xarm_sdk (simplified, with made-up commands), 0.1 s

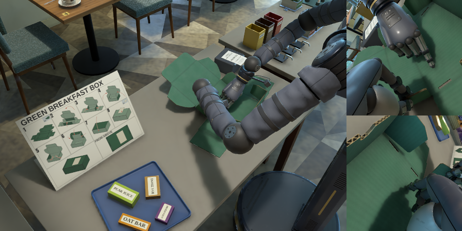R 440 -16 12, 27 -1 -96, 1 100 -1, 74, tips 15 -14 123, 15 108 123, 6 44 75, -9 40 66, -21 39 60. L 492 106 79, 21 0 -98, 0 100 0, 0, tips 13 -37 124, 22 -48 125, 7 -49 122, -10 -40 63, -21 -39 57. Base. Camera 38 1020 1071, 39 -57 -72, -82 -57 0
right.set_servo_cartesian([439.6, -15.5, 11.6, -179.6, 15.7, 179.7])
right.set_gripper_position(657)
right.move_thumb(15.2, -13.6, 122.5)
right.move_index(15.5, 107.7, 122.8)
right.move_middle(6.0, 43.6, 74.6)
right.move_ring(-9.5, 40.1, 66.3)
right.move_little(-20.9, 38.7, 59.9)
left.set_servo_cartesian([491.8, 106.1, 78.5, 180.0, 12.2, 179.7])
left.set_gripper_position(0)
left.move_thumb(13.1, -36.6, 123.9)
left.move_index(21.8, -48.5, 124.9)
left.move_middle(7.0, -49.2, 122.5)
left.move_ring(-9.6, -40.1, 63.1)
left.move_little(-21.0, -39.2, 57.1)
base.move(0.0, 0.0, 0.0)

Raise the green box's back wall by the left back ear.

right.set_servo_cartesian([436.6, -18.7, -7.6, -180.1, 14.8, 179.8])
right.set_gripper_position(520)
right.move_thumb(24.2, 5.4, 127.5)
right.move_index(18.9, 110.6, 121.8)
right.move_middle(6.0, 43.7, 74.6)
right.move_ring(-9.7, 40.1, 66.4)
right.move_little(-20.6, 38.8, 60.0)
left.set_servo_cartesian([466.9, 102.9, 74.2, 179.6, 12.8, 179.7])
left.set_gripper_position(2)
left.move_thumb(19.2, -66.7, 109.8)
left.move_index(18.4, -33.6, 118.2)
left.move_middle(5.2, -39.5, 118.2)
left.move_ring(-9.7, -40.2, 60.8)
left.move_little(-20.2, -40.2, 54.6)
base.move(-0.1, 0.0, 0.0)
